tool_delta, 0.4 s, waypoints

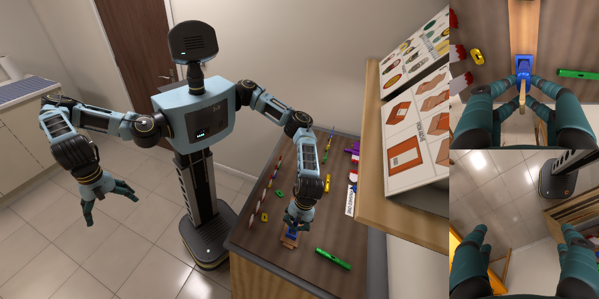R -361 529 356, 0 100 0, 80 0 60, 112, tips 19 -66 131, 19 66 131, -19 66 131, -19 -66 131. L 245 736 398, 0 100 0, 88 0 -47, 15, tips 19 15 130, 19 -16 131, -19 -6 128, -19 6 128. Base. Camera 1725, -2 66 75, 100 3 0

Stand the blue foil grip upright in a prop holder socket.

R500501500500500500500t500500500i500500500m500500500r500500500 L498501504500500500485t500490496i500517493m500506497r500494497 B500500500
